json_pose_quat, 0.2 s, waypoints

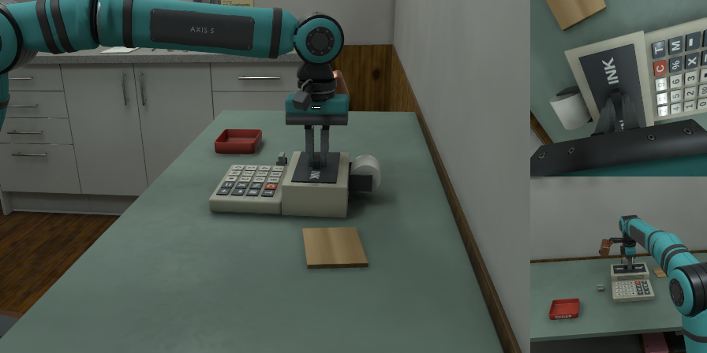R 860 132 78, 0 1 -100, -100 4 0, 13. Camera 903 -825 412, -14 92 -36, 99 13 -3
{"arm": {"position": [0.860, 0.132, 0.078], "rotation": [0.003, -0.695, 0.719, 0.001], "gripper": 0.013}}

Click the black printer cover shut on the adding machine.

{"arm": {"position": [0.860, 0.131, 0.080], "gripper": 0.038}}
